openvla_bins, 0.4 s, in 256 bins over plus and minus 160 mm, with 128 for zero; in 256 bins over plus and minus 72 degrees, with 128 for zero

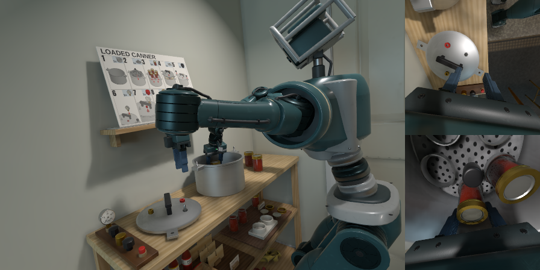R 63 156 1091, -1 90 43, -91 17 -39, 57. L -73 112 728, 13 99 11, 45 4 -89, 50. Base. Camera 397, -12 -98 -13

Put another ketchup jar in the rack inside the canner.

129 134 129 128 128 128 158 128 128 128 128 128 128 116 128 128 128
